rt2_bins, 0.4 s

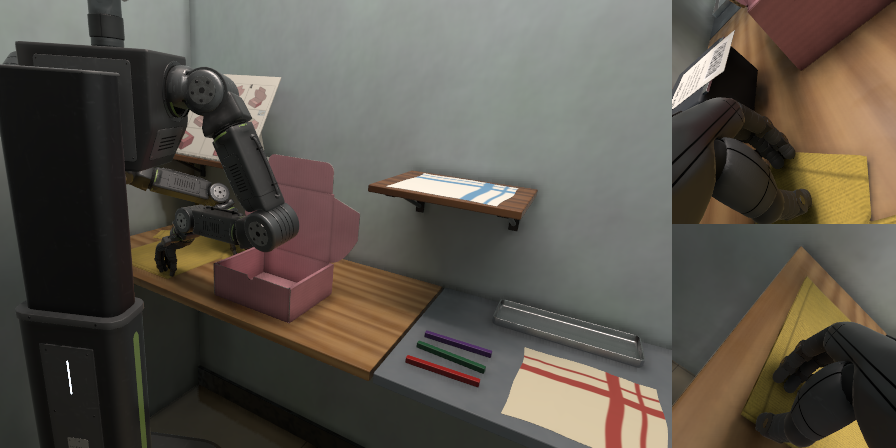R 230 -10 16, 1 3 -100, 46 89 3, 28, tips 13 19 105, 18 60 105, 3 59 106, -10 60 102, -23 62 92. L 408 -166 16, 0 0 -100, 24 97 0, 28, tips 13 -19 104, 18 -60 105, 3 -59 105, -10 -60 102, -23 -62 92. Base. Camera -842 -570 528, 95 8 -29, 10 -99 7

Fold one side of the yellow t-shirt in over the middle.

0 128 128 127 129 127 128 166 128 128 128 128 128 128 128 128 128 128 128 128 128 128 128 128 128 127 128 128 128 166 128 128 128 128 128 128 128 128 128 128 128 128 128 128 128 128 128 128
